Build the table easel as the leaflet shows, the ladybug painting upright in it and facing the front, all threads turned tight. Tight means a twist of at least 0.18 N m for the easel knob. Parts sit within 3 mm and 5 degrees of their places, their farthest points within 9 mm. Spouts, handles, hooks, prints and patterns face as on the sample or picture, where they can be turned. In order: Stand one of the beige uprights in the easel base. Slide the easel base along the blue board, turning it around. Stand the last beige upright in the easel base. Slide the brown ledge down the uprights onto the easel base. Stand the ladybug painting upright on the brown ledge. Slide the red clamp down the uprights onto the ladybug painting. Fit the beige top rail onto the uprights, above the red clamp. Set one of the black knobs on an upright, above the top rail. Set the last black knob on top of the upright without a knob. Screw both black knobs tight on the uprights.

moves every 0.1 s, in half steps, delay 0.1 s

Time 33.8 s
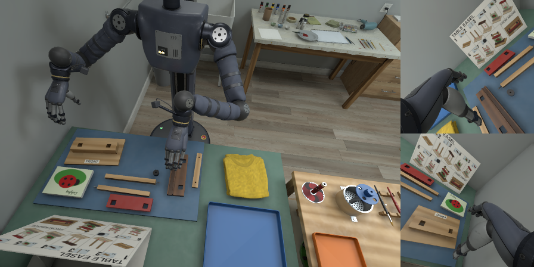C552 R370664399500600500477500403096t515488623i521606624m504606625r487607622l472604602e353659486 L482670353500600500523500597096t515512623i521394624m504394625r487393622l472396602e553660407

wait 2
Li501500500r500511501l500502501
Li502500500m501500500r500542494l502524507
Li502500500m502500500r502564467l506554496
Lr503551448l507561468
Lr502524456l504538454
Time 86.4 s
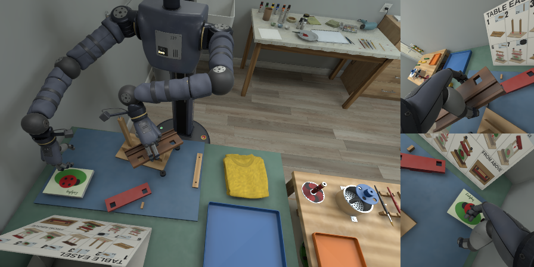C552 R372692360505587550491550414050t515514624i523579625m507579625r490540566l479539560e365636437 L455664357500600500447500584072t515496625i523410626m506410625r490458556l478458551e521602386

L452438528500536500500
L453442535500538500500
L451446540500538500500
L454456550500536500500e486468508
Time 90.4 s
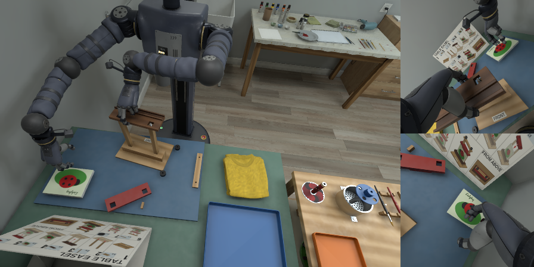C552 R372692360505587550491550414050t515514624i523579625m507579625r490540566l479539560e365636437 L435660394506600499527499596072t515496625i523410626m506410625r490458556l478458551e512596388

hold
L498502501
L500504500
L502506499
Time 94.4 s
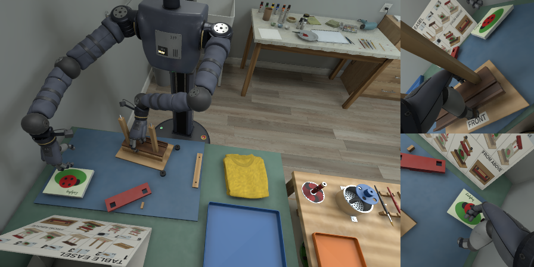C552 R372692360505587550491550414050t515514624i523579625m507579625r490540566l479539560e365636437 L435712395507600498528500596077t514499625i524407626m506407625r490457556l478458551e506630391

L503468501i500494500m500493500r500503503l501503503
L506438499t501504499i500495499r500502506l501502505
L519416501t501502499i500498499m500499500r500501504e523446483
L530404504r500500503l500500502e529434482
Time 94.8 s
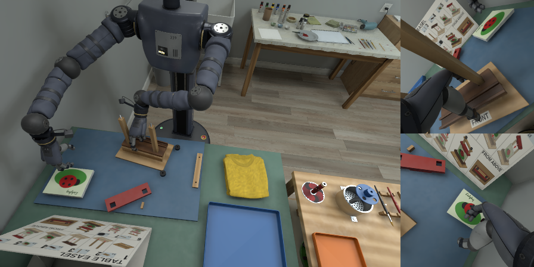C552 R372692360505587550491550414050t515514624i523579625m507579625r490540566l479539560e365636437 L435706395507600498527500596090t514505625i524400626m506399625r490460559l479461554e508627390

L527396504r500500502l500500503
L516392500t500501500r500500502
L507390496r500500502l500500503
L503390496r500500502e517434498
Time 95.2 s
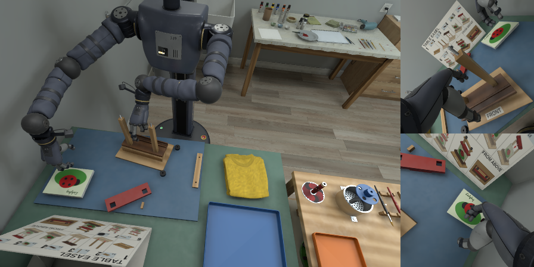C552 R372691360505587550491550414050t515514624i523579625m507579625r490540566l479539560e365636437 L440684395506600498527500596092t515506624i524400625m506399625r490460563l478461557e514614386

L501390497r500500502l501500501e514430501
L506392494l501500501e518436504
L524402489r500500501e536444503
L546416480
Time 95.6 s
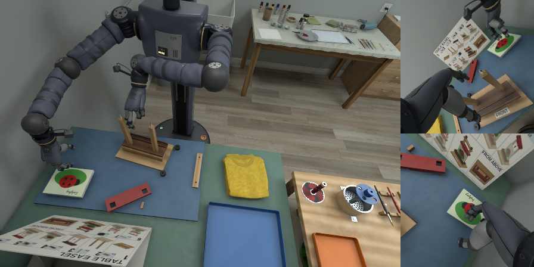C552 R372692360505587550491550414050t515514624i523579625m507579625r490540566l479539560e365636437 L441661394507600498527500596092t515507624i524400625m506399625r490460565l479461559e518600386

L573446467
L593474461501498502500
L603492458
L603500458501498502500e623508522
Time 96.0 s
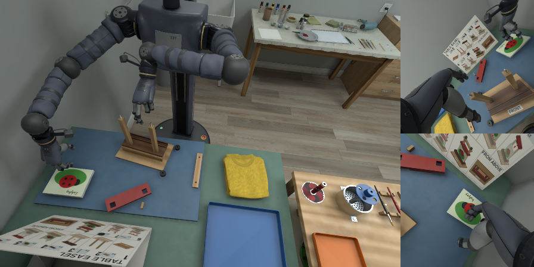C552 R372692360505587550491550414050t515514624i523579625m507579625r490540566l479539560e365636437 L455648388506600499527500596092t515507624i524400625m506399625r490460566l479461560e536594387

L601508459e624510531
L600516462501500502500e618520541
L598526463501498502500e611530547
L598532463499498503500e607532556
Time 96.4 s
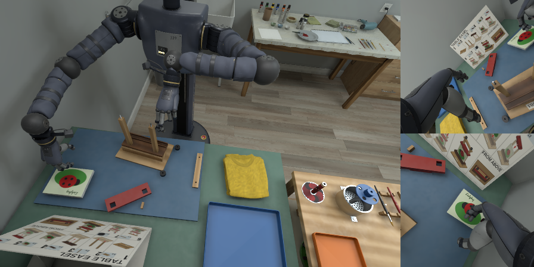C552 R372691360505587550491550414050t515514624i523579625m507579625r490540566l479539560e365636437 L477650380505600499526499596092t515507624i524400625m506399625r490460566l479461560e562597393

L596538464e597528562
L596540467501498502500
L594540468
L595542465501498502500
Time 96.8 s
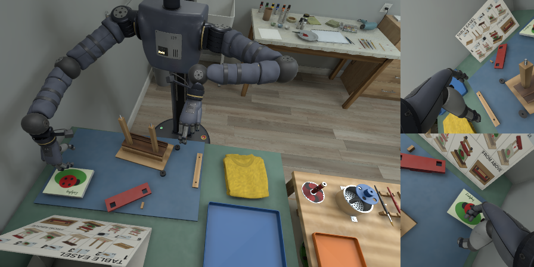C552 R372691360505587550491550414050t515514624i523579625m507579625r490540566l479539560e365636437 L498657372503600500525500597092t515507624i524400625m506399625r490460566l479461560e583603406

L595542465
L593542466499498503500
L584536471
L571530476
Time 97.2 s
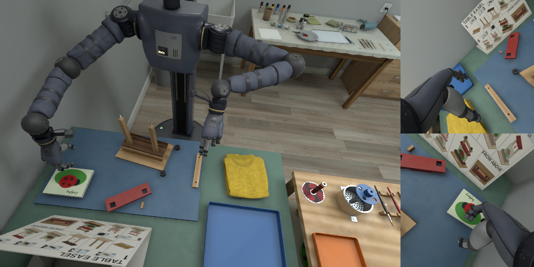C552 R372691360505587550491550414050t515514624i523579625m507579625r490540566l479539560e365636437 L518666364501600500524500597092t515507624i524400625m506399625r490460566l479461560e597609422

L542518484
hold
hold
hold
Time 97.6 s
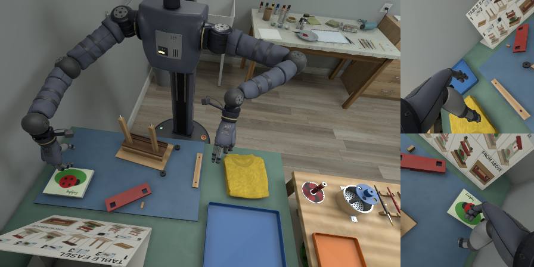C552 R372691360505587550491550414050t515514624i523579625m507579625r490540566l479539560e365636437 L528671361501600500524500597092t515507624i524400625m506399625r490460566l479461560e601610428

hold
hold
hold
Re511520499
Re520536499
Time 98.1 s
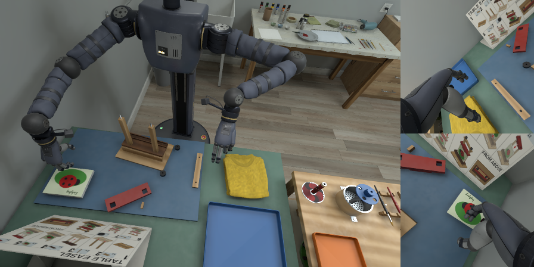C552 R372691360505587550491550414050t515514624i523579625m507579625r490540566l479539560e365636437 L527671361501600500524500597092t515507624i524400625m506399625r490460566l479461560e601610428

Re523536497 L500500500501500502500
Re525534496
Re527532495
Re527530495
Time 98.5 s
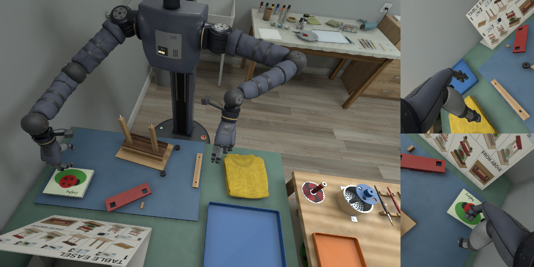C552 R372691360505587550491550414050t515514624i523579625m507579625r490540566l479539560e369643436 L527670361500600500524500597092t515507624i524400625m506399625r490460566l479461560e601610428

Re530528493
Re532526492
Re532522492
hold
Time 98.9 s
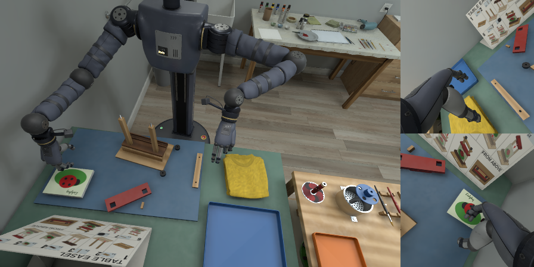C552 R372691360505587550491550414050t515514624i523579625m507579625r490540566l479539560e376649435 L527670361500600500524500597092t515507624i524400625m506399625r490460566l479461560e601610428

hold
hold
hold
R498500501
R496500502 B500500501
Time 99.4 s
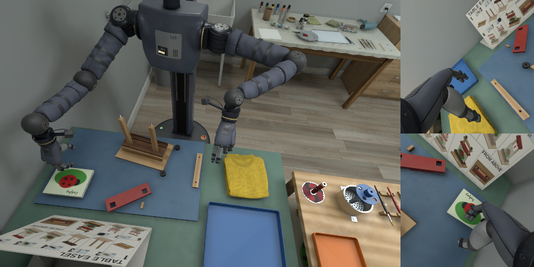C552 R372692360505587550491550414050t515514624i523579625m507579625r490540566l479539560e378651435 L527671361500600500524500597092t515507624i524400625m506399625r490460566l479461560e601610428

L504500503 B500500502
R499498503 L505500502500498500500 B500500504
R497498504 L506500503 B500500505
R496500505500502500500 L506498503 B500500506
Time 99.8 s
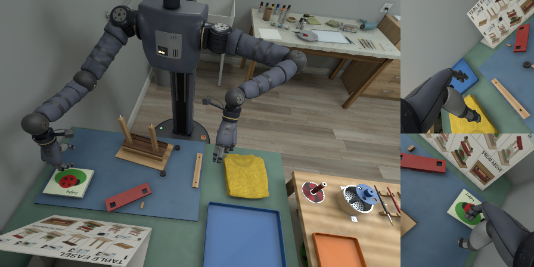C552 R372691360505587550492550414050t515514624i523579625m507579625r490540566l479539560e378651435 L529671361500600500522500597092t515507624i524400625m506399625r490460566l479461560e601610429

R492500506 B500500507
R489500508500502500500 L503500501 B500500508
R487500509500502500500 L504500503500498500500 B500500509
R483500511500504500500 L505500502 B500500510
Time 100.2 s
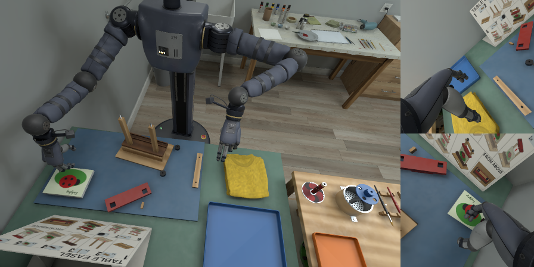C552 R373691359504587550492550414050t515514624i523579625m507579625r490540566l479539560e378651434 L533670363500600500520500598092t515507624i524400625m506399625r490460566l479461560e603610433

R483500514 L504500503 B500500511
R481500515500504500500 L504500503 B500500511
R479500516500504500500 L504500503 B500500512
R477500517500506500500 B500500513
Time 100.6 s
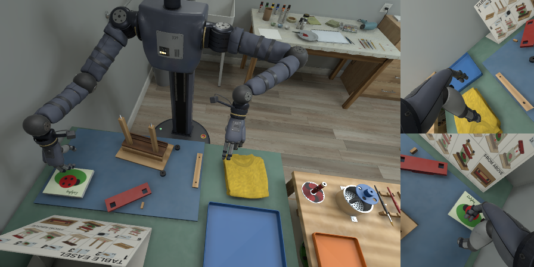C552 R374691359504587550493550414050t515514624i523579625m507579625r490540566l479539560e378653433 L538671365500600500516500599092t515507624i524400625m506399625r490460566l479461560e606610438

R476500519 L504500503500498500500 B500500515
R475500520503506501500 L506500503 B500500515
R473500521503506501500 B500500516
R468500522500506500500 L503500501 B500500517
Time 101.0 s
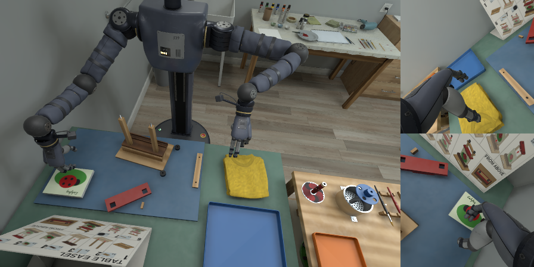C552 R375692358504586550493551414050t515514624i523579625m507579625r490540566l479539560e377654432 L545671368500600500511500599092t515507624i524400625m506399625r490460566l479461560e608610444

R467500522500506500500 L503500501 B500500518
R468498524500506500500 L504498503 B500500518
R465500528500508500500 L504498503500498500500 B500500519
R463500529500508500500 B500500520
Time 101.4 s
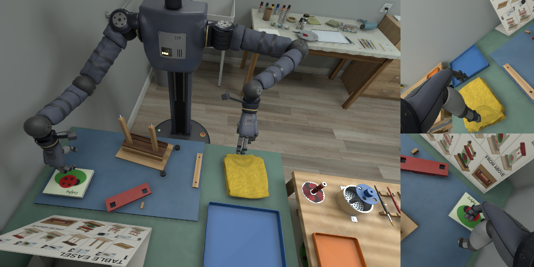C552 R375692358503586550494550414050t515514624i523579625m507579625r490540566l479539560e376655431 L552670373500600500505500600092t515507624i524400625m506399625r490460566l479461560e611610452

R462500527500508500500 L504500503 B500500520
R462500527500508500500 B500500521
R460500531500508500500 B500500522
R458500532500508500500 L501500502 B500500522
